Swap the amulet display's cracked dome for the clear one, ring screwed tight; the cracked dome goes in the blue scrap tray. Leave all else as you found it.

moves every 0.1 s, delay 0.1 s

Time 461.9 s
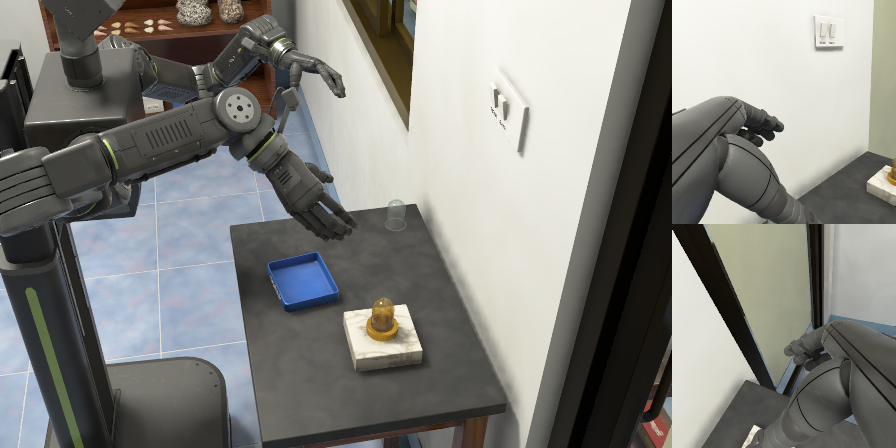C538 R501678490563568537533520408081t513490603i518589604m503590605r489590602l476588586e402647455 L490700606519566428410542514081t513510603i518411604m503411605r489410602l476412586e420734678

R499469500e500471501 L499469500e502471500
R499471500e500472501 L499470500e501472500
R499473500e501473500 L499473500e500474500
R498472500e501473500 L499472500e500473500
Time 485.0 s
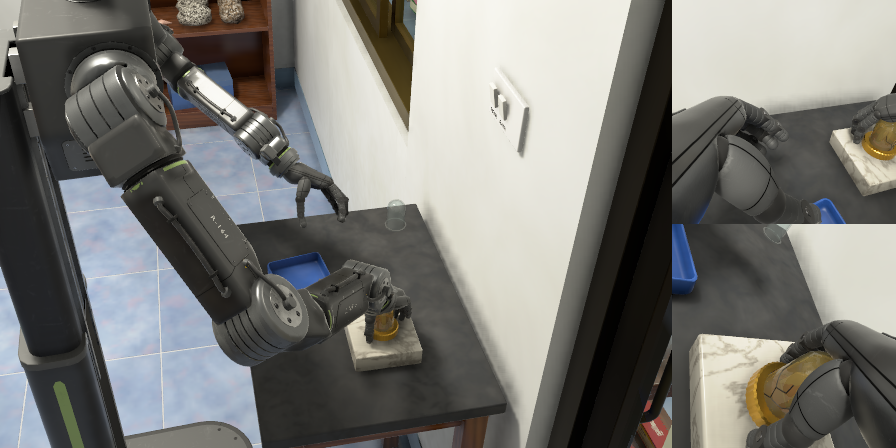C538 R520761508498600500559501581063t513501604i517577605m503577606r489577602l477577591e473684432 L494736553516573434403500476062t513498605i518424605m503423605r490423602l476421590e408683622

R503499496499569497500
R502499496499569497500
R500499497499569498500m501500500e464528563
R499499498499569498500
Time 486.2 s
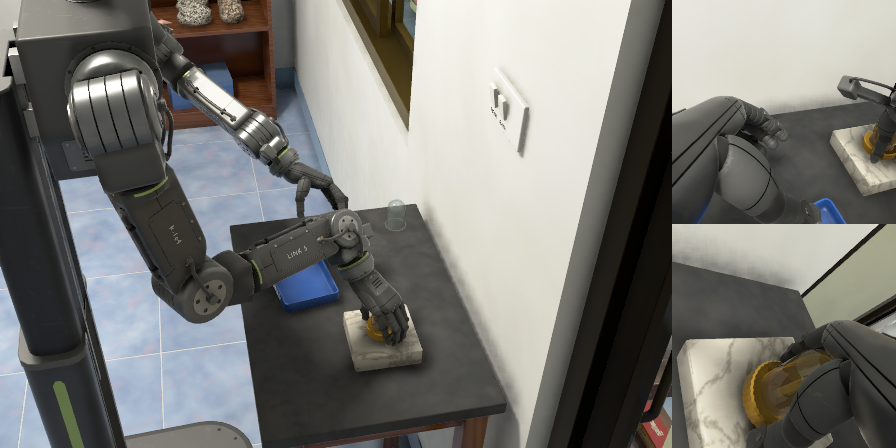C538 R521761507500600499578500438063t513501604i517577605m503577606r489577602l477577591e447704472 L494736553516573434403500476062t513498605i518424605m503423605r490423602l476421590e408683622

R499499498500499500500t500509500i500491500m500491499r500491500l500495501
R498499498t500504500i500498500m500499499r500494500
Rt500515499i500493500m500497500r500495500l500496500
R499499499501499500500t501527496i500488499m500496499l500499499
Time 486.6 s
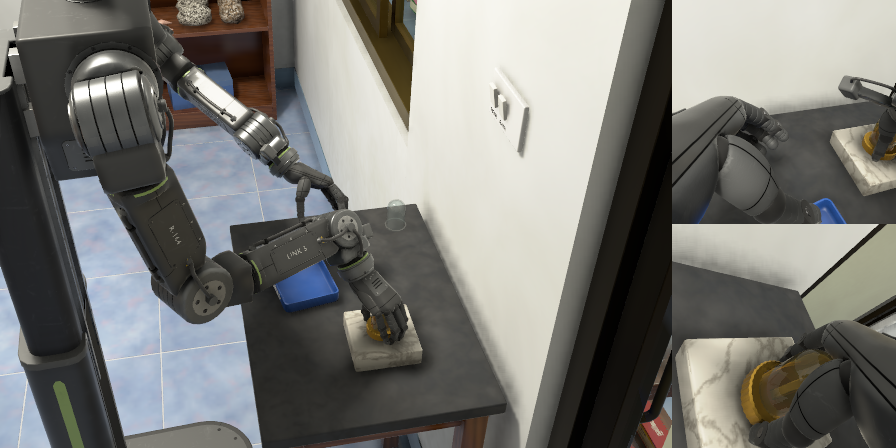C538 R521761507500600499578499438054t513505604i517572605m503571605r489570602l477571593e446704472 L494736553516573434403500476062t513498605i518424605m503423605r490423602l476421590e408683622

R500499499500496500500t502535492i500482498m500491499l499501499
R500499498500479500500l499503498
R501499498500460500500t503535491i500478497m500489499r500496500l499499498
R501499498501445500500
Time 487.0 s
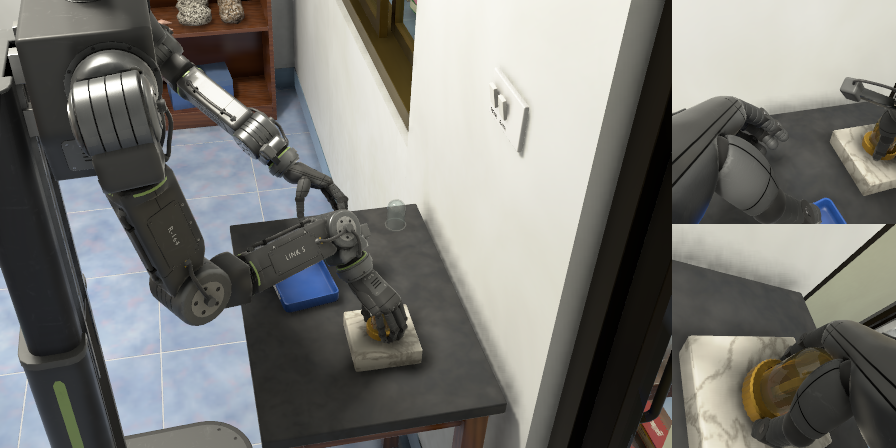C538 R521761508500600499582500443050t513509604i517572605m503571605r489568602l478567594e446704470 L494736553516573434403500476062t513498605i518424605m503423605r490423602l476421590e408683622

R501499498501437500500t503534491i500479497e513490432
R500499498501434500500t503532492i499481497m501491498
R500499499501433500500t502530494i499483498m501493499
R500499499501432500500t501527495i499485498
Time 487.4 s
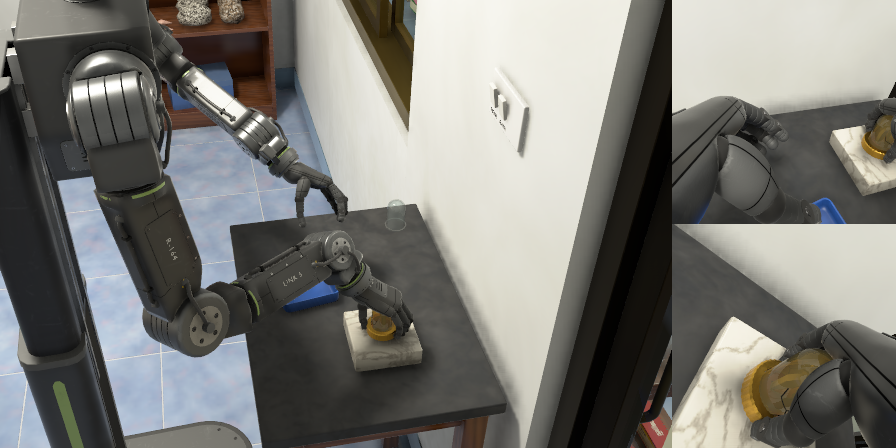C538 R521761507500600499600500504049t513509605i518571605m503570605r489565602l477566592e448702451 L494736553516573434403500476062t513498605i518424605m503423605r490423602l476421590e409683622

R499499500501433501500t501525495i500486498m501494499
R499499499501434501500t502524496i500487499
R499499498501436501500t503523496i500488499m501495499
R500499497501438501500t504524496i500487499m501494499
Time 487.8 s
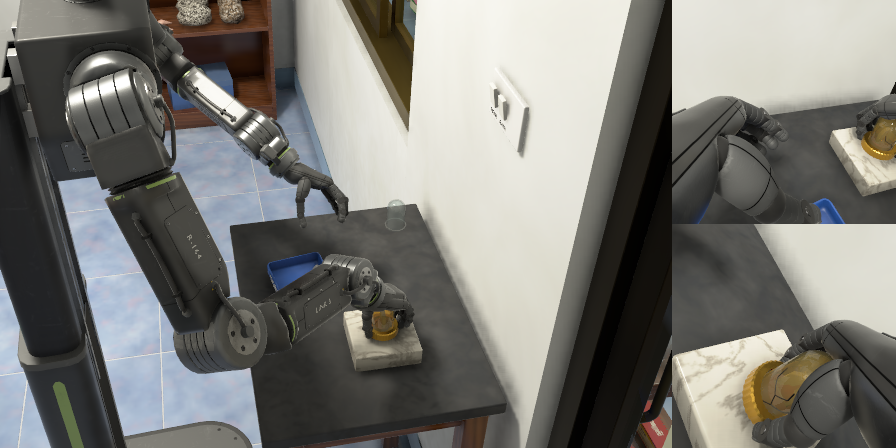C538 R521761508500600498570501572050t511508604i517570605m503570605r489565602l477566592e465691434 L494736552516573434403500476062t513498605i518424605m503423605r490423602l476421590e409683622

R501499496500440501500t505526496i500486499
R502499497500439501500t505528495i500485499m501493500
R501499499501436501500t503529494i500482498m500491499
R500499500502434501500t501529493i500480497
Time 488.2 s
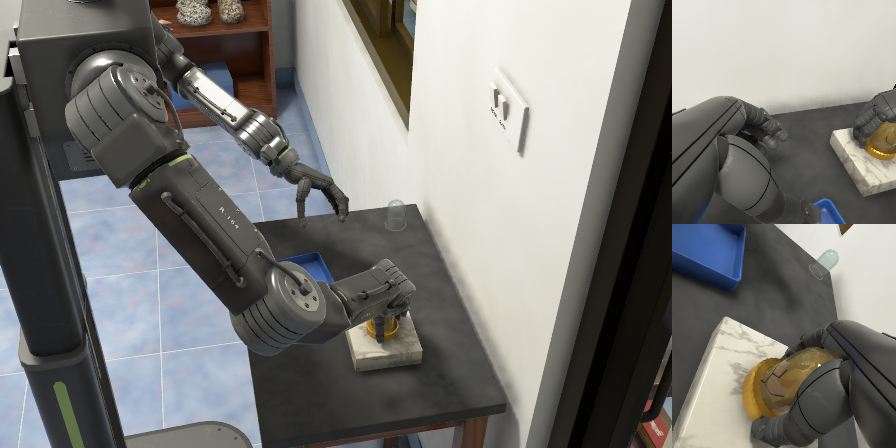C538 R521761507501600497508503600050t514510605i517573605m503572605r489565602l477566592e482678435 L494736553516573434403500476062t513498605i518424605m503423605r490423602l476421590e408683622

R499499500502433502500i500479497
R499499500501433501500m501490499
R498499500500433501500t500527494i500480498e523489574
R498499500500447501500
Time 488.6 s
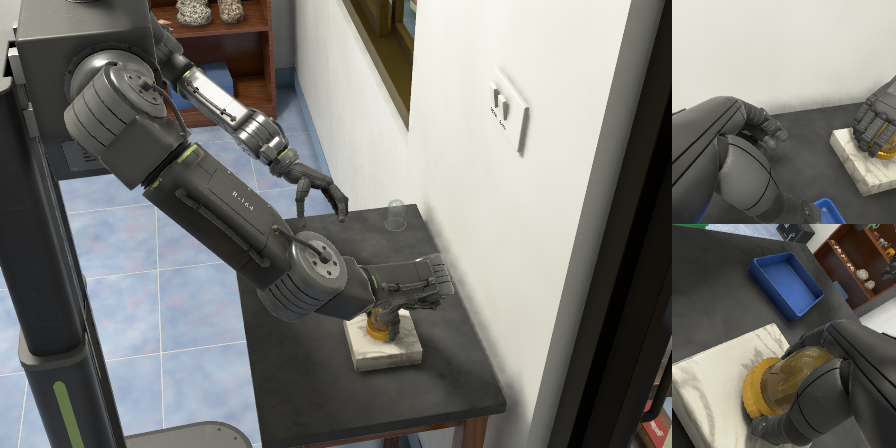C538 R521761507501600500439501579049t514510605i517573605m503572605r489565602l477566592e489678451 L494736553516573434403500476062t513498605i518424605m503423605r490423602l476421590e408683622

R499498500499468501500t501526495i500481498m501491499
Rt501526495i499483498
R499499499499495500500t501525495
Rt501524495m500492499
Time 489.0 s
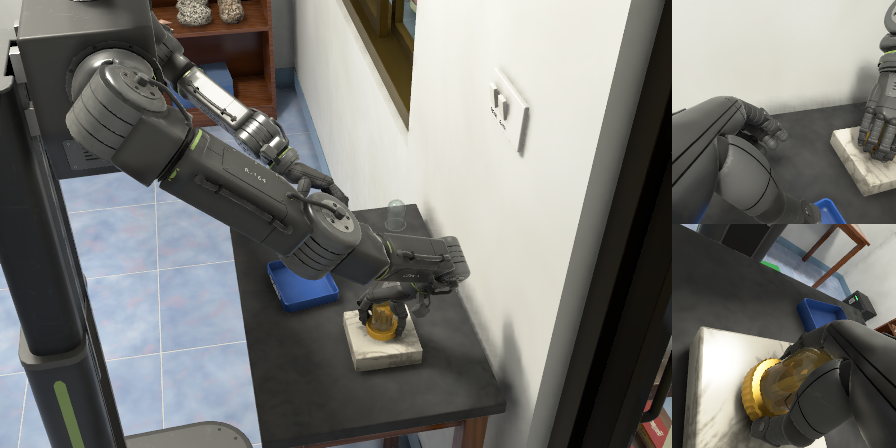C538 R521760507500600500411500545050t513509605i518572605m503571605r489565602l477566592e493675466 L494736553516573434403500476062t513498605i518424605m503423605r490423602l476421590e408683622

hold
hold
Rt500516498i500489499m501495499
Rt500504500i500497500m500499500e502497500
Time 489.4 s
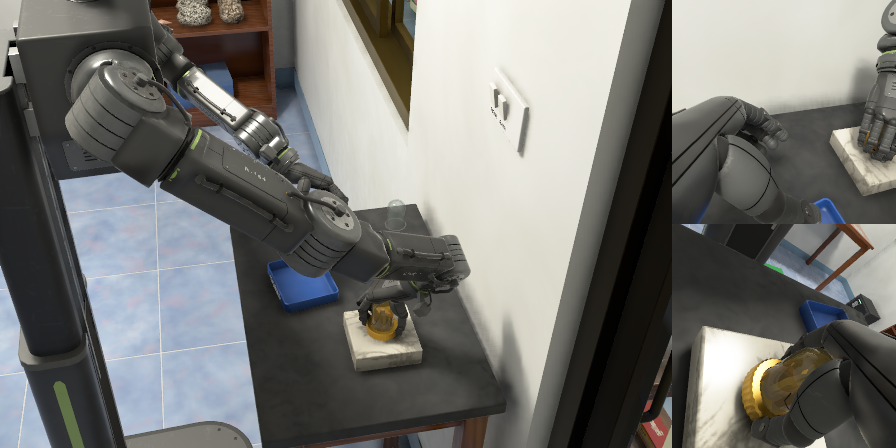C538 R521760507500600500410500543050t513509604i517572605m503571605r489565602l477566592e493675467 L494736553516573434403500476062t513498605i518424605m503423605r490423602l476421590e408682622

R499499499500501500500t500499500i500501500m500501500r500501500l500501500
R499499499500504500500t500499500i500501500m500501500r500502500l500502500
R499499499500521500500t500499500i500502500m500502500r500503500l500503500e501498475
R498500499500540499500t500498500i500502500m500502500r500503500l500503500
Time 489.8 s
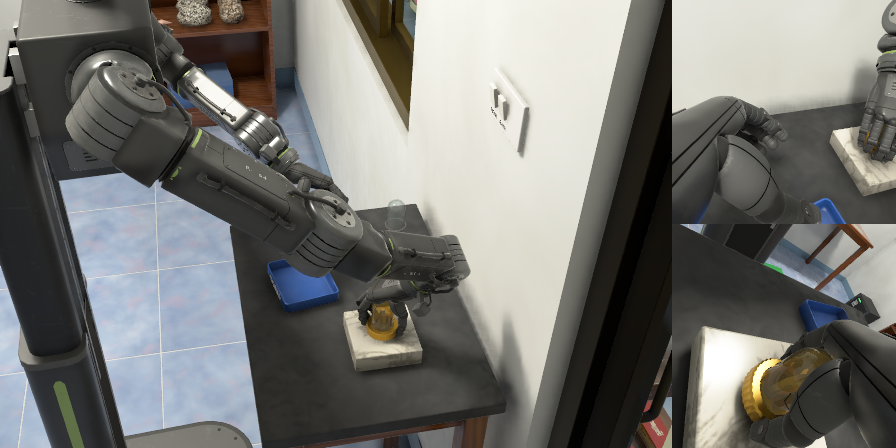C538 R521760507500600499410500544054t513507605i517574605m503573605r489566602l477567592e494675466 L494736553516573434403500476062t513498605i518424605m503423605r490423602l476421590e408683622

R498500498500556499500t500492499i500506500m500506500r500509500l500508500
R498499498501564500500t500494500i500505500m500504500r500510500
R499498498502566500500t500496500i500502500m500501500
R499498499502566500500i500498500m500499500l500503499
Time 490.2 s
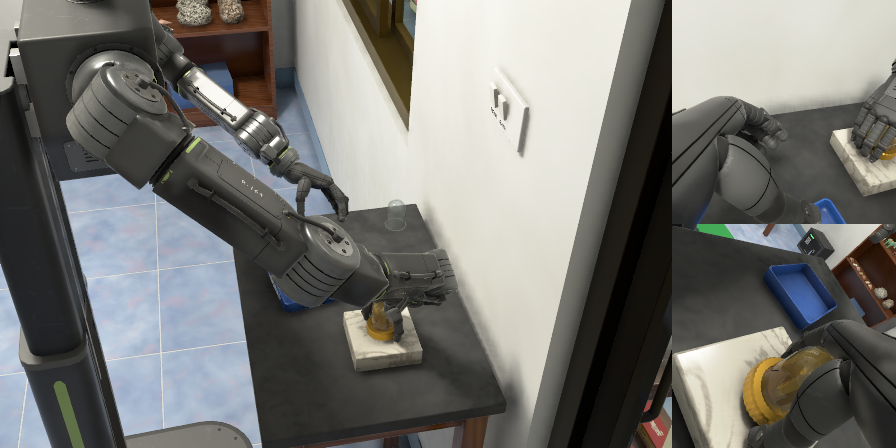C538 R521761507501600498444502583064t513502604i517579605m503577605r489574602l477575592e491675449 L494736553516573434403500476062t513498605i518424605m503423605r490423602l476421590e408683622

R499498500502561499500t500501500
R498498501502556499500e488495471
R496498502503551499500e477510478
R496498503503551500500e461528484
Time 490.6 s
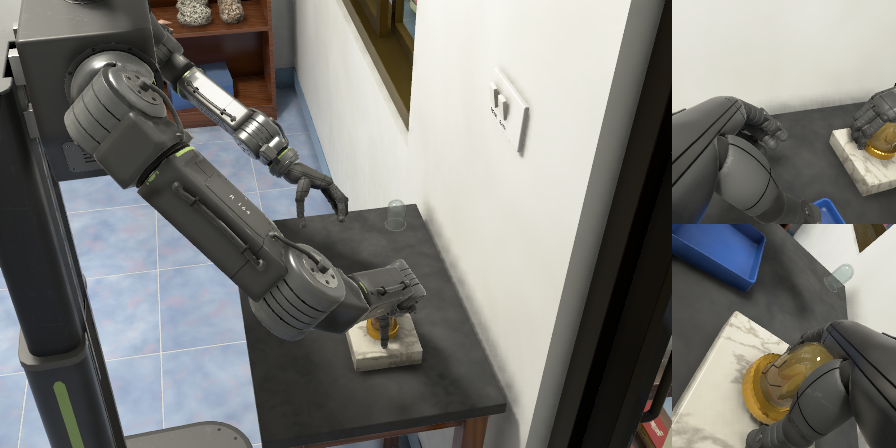C538 R522761506500600497510503599063t513501604i517577605m503577605r489577602l477578591e487674435 L494736553516573434403500476062t513498605i518424605m503423605r490423602l476421590e408683622

R498498503503553499500
R500498501501558498500
R502498498500563497500
R503498497499567497500
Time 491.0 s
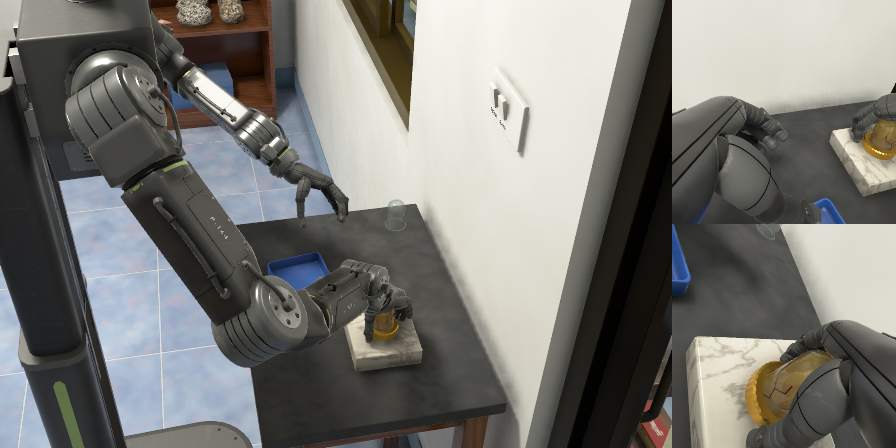C538 R520761508498600500562502578063t513502604i517577605m503576605r489577602l477578591e473684432 L494736553516573434403500476062t513498605i518424605m503423605r490423602l476421590e408683622

R502499496499569498500e449541544
R501499496499569498500e459534554
R500500497499569498500e469526561
R499500498499568498500
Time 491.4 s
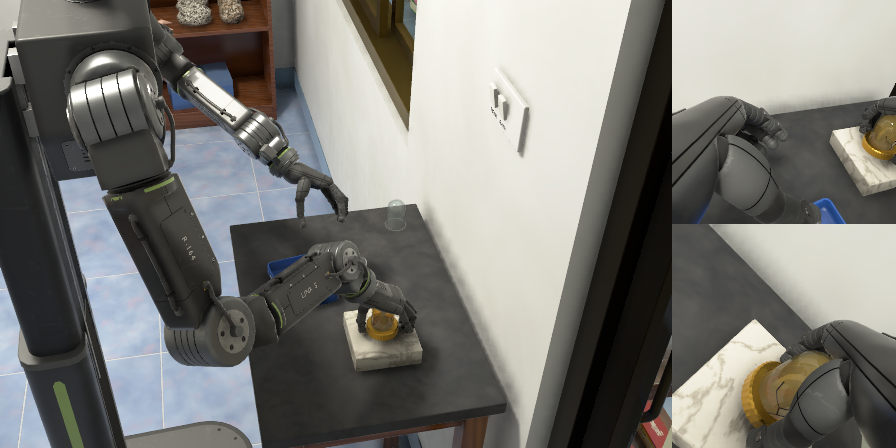C538 R521760508499600500599501516063t513502604i517577605m503576605r489577602l477578591e456698443 L494736553516573434403500476062t513498605i518424605m503423605r490423602l476421590e409683622

R499499499499567498500e475514583
R498499499498551499500e476508574
R495500499498531500500
R495501499t500501500
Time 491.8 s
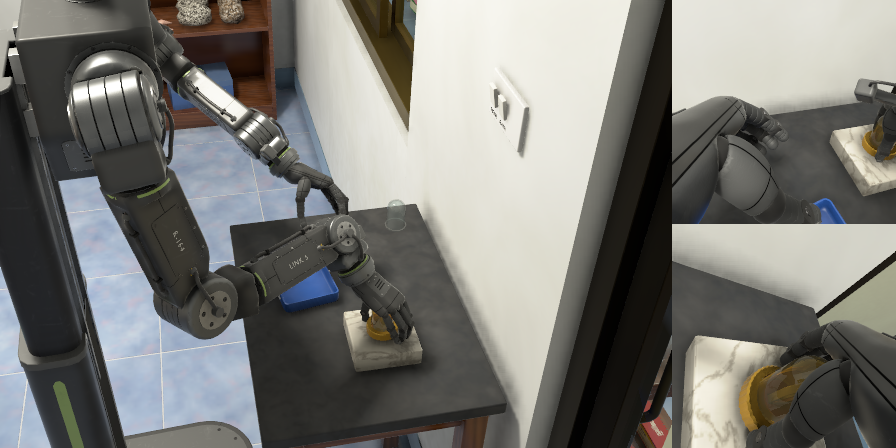C538 R522760507500600501585500447064t513501604i517577605m503576605r489577602l477578590e448704466 L494736553516573434403500476062t513498605i518424605m503423605r490423602l476421590e409683622

hold
hold
hold
Rt500506500i500495500m500495500r500495500l500496501
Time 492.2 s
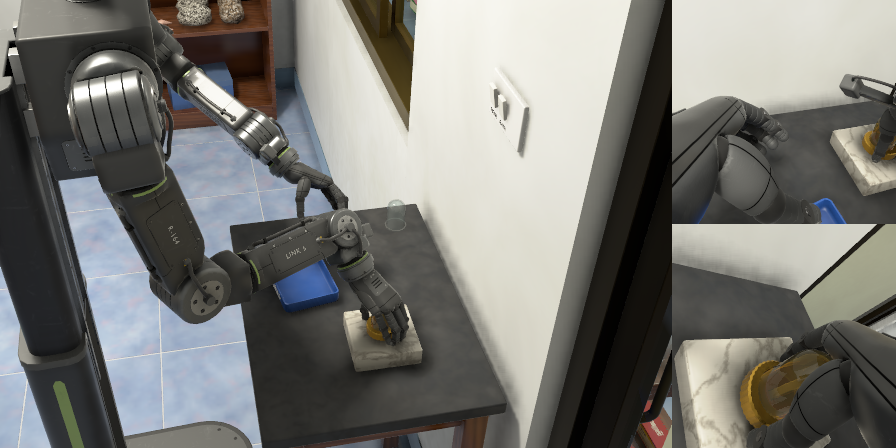C538 R521760507500600500578500437063t513502604i517577605m503576605r489577602l477578590e446704472 L494736553516573434403500476062t513498605i518424605m503423605r490423602l476421590e409683622

R499500500500499500500t500511500i500489500m500490500r500490500l500490501
Rt500506500i500497500m500499500r500494500l500494501
Rt501515499i500495500m500498500r500497500
R499499499500499500500t502527496i500489499m500496499
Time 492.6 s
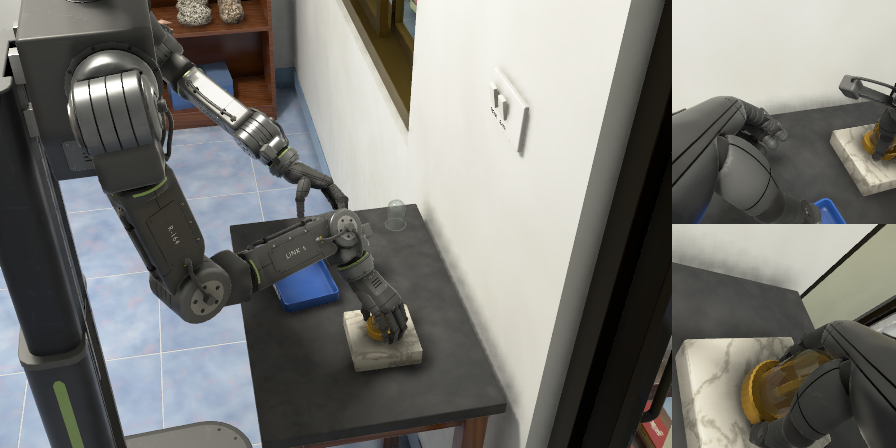C538 R521760507500600499578499438053t513506604i517571605m503571605r489570602l477570592e446704472 L494736553516573434403500476062t513498605i518424605m503423605r490423602l476421590e408683622

R500499498500496500500t502535493i500483499m500492499
R500499498500479500500t502533493
R501499498500460500500t502535491i500479497m501488498r500495500l500495500
R501499497500445500500
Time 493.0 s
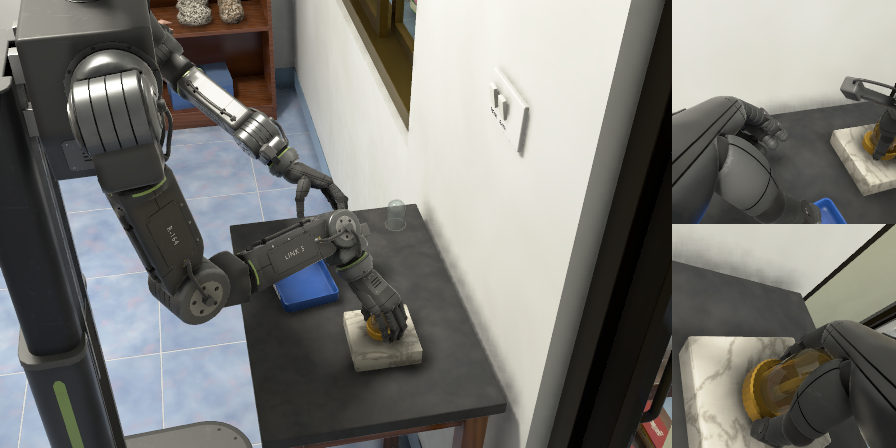C538 R521760508500600499582500443050t513509605i518572606m503572605r489570602l477571592e445704471 L494736553516573434403500476062t513498605i518424605m503423605r490423602l476421590e409683622

R501499497501437500500e513491432
R500499498501434500500t502534491i499481497m500490498
R500499499501433500500t501532492i499483498
R500499499501432500500t501530493i499484498m500492499
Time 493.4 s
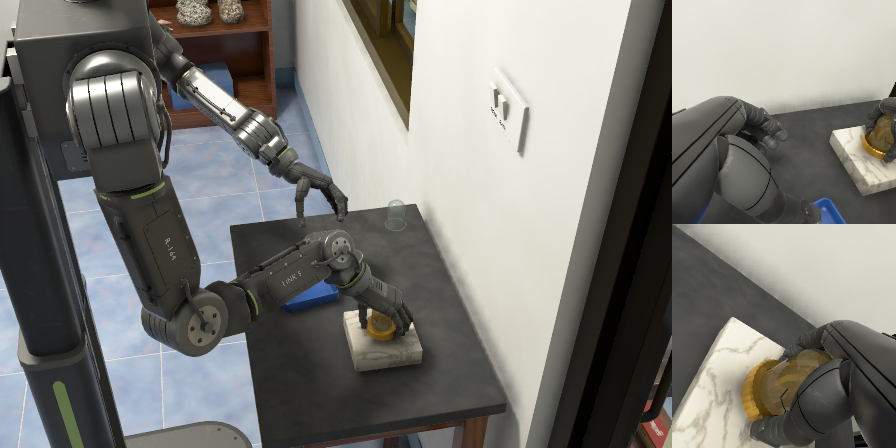C538 R521760507500600499600500504050t513509605i518571605m503571605r489565602l477567592e448702451 L494736553516573434403500476062t513498605i518424605m503423605r490423602l476421590e409683622

R499499499501432500500t501528494i499485498
R499499499501434501500t502526495i499486498m501493499
R499499498501436501500t503525496i500487499
R501500496500438501500i500488499
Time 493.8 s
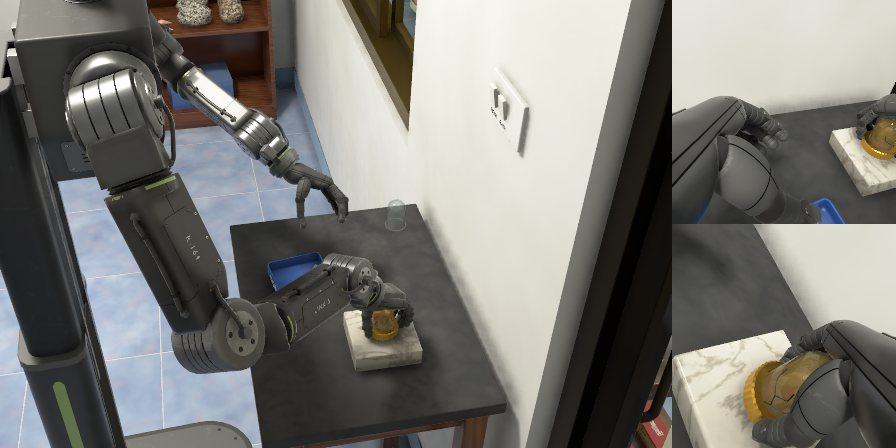C538 R521760508500600499570501572050t511508604i517570605m502571605r489565602l477567592e464691434 L494736552516573434403500476062t513498605i518424605m503423605r490423602l476421590e409683622

R502499496500440501500t504525496m501494499
R502499497500439501500
R501499499501436501500t501526495i500485499m501492499
R500499500502434501500t500528494i500482498m501490499
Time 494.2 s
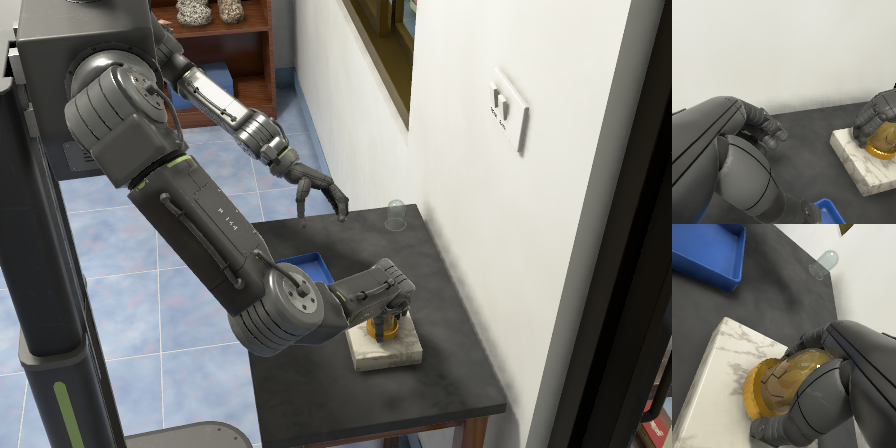C538 R521760507501600497508503600050t515509605i517572605m503572605r489565602l477567592e481679435 L494736553516573434403500476062t513498605i518424605m503423605r490423602l476421590e408683622

R499499500502433502500t500529493i500481498
R499499500501433502500
R498499501500433501500e523489573
R498499501500447501500
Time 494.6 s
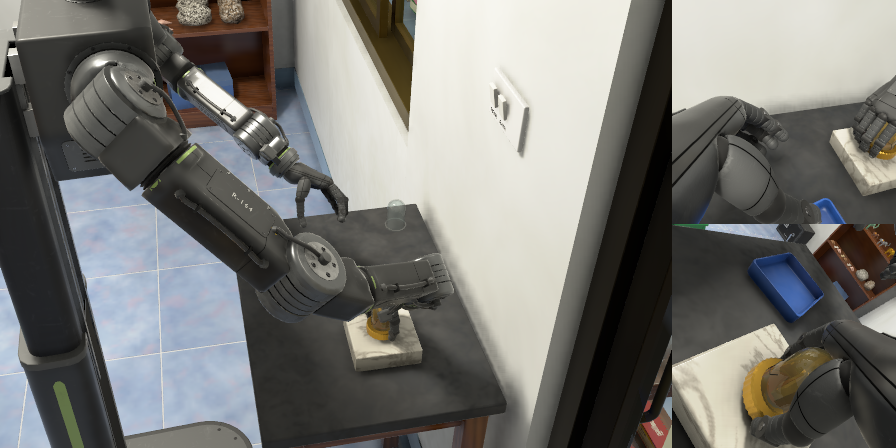C538 R521760507501600500439501579050t514510604i518572605m503572605r489565602l477567592e489679450 L494736553516573434403500476062t513498605i518424605m503423605r490423602l476421590e408683622

R498498500t500527494i499482498
R499498500499486500500
hold
Rt500526495i499484498m500491499
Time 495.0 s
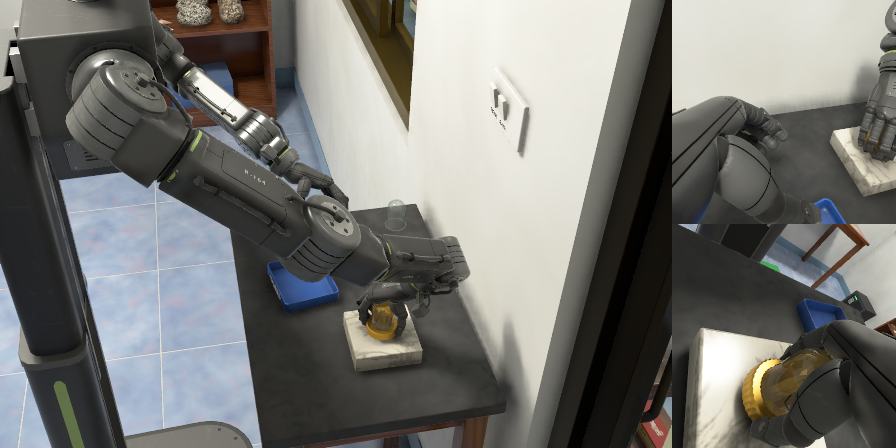C538 R521760507500600500411500545050t514509604i518571605m503571605r489565602l477567592e493676465 L494736553516573434403500476062t513498605i518424605m503423605r490423602l476421590e408683622

hold
hold
Rt499523496i500486499m501492499e503497502
Rt499510499i500494500m500497500
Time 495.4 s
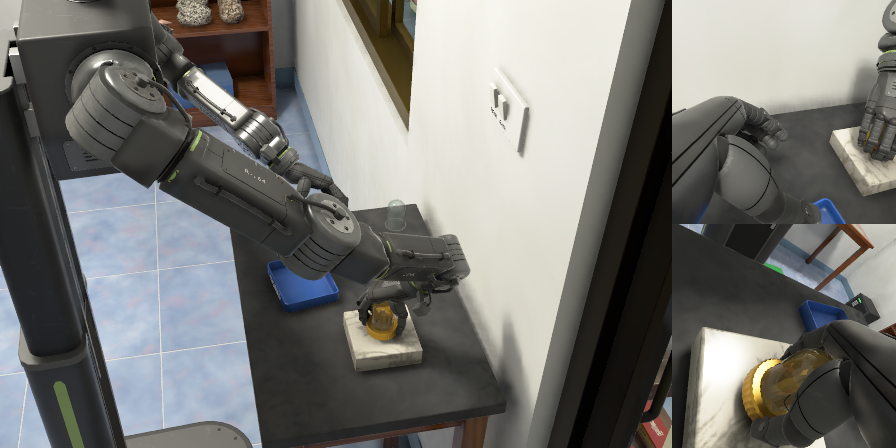C538 R521760507500600500410500544050t514509604i518572605m503571605r489565602l477567592e493676466 L494736553516573434403500476062t513498605i518424605m503423605r490423602l476421590e408683622

Rt500499500i500501500m500501500
R498499499500504500500r500501500l500501500
R499500499500521500500t500499500i500502500m500502500r500503500l500502500e500499477
R498500499500540500500t500499500i500502500m500502500r500504500l500503500
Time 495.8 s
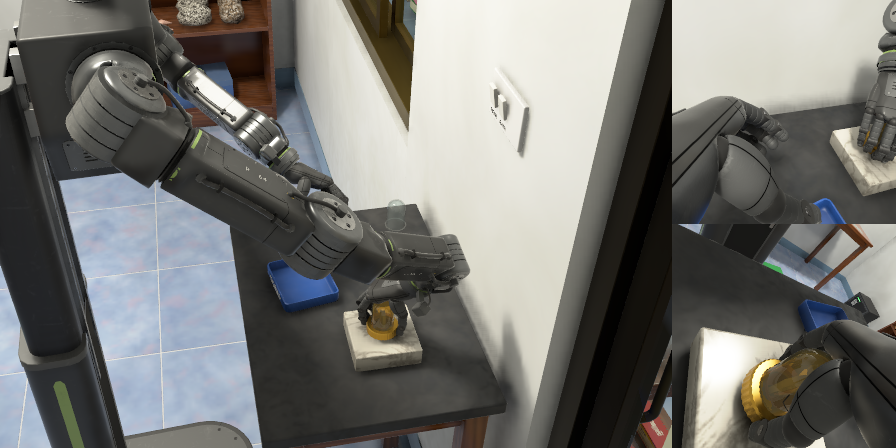C538 R521760507500600499411500546054t514507605i518573605m503573605r489565602l477567592e493675465 L494736553516573434403500476062t513498605i518424605m503423605r490423602l476421590e408683622

R499500498500556500500t500497500i500504500m500504500r500505500l500505500
R498499498501564500500t500493500i500505500m500505500r500510500l500508499
R499498498501566499500i500503500m500503500
R499498499501566499500t499498500i500499500m500501500l501504499
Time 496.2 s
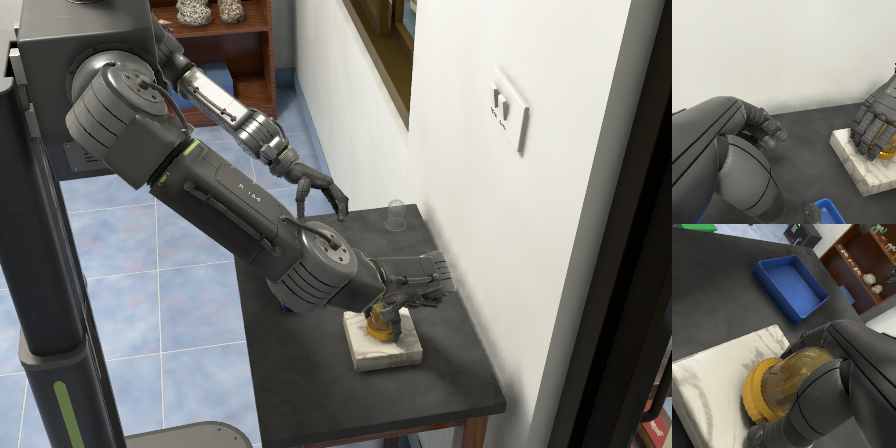C538 R521761507500600498452502587063t513502605i518578605m503577605r489574602l476574591e491676449 L494736553516573434403500476062t513498605i518424605m503423605r490423602l476421590e408683622

R499498499502562499500i500498500m500499500
R498499501503557499500e485498470
R496498502503552500500t500501500e474512477
R496498503503552499500e459529485
